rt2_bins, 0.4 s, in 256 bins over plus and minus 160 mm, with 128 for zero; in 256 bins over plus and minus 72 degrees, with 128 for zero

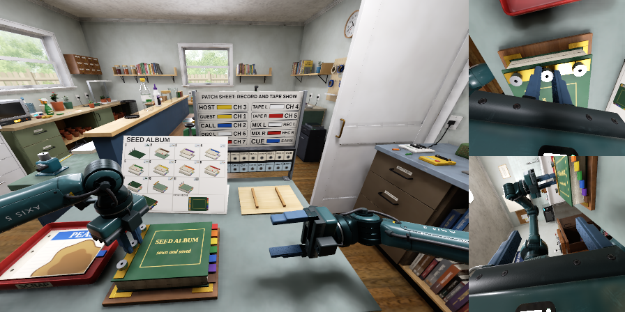R 370 -109 149, -3 100 -6, -1 -6 -100, 96. L 419 248 82, 2 -1 -100, 92 -39 2, 19. Base. Camera 121 -4 472, 90 -4 -43, -4 -100 0

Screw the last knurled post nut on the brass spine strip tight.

0 128 128 128 128 128 128 32 128 128 128 130 128 37 222 128 128 128
